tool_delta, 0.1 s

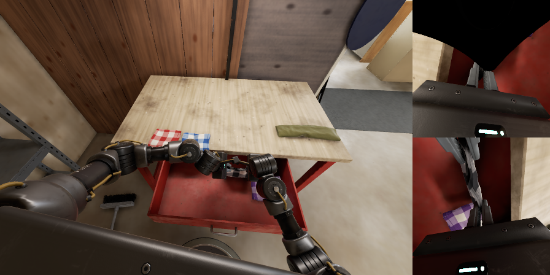R 201 670 357, 3 91 41, 7 -41 91, 5. L 107 672 366, 50 80 33, -7 41 -91, 12. Base. Camera 1458, 0 77 64, 100 0 0

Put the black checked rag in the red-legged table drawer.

R500482509504500500502 L496517508496500498496 B500500500
